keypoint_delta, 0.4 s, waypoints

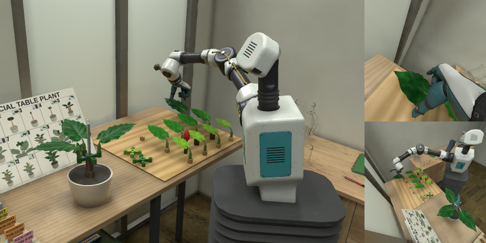R 20 712 1892, -5 100 4, 65 0 76, 71, tips 15 -12 123, 15 104 124, 6 44 74, -10 40 66, -21 39 59. Base. Camera 823, 2 40 92, 100 -6 0

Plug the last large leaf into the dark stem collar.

R501538502498501497503501503t500499500i500502500m500500500l500500500 B500500500
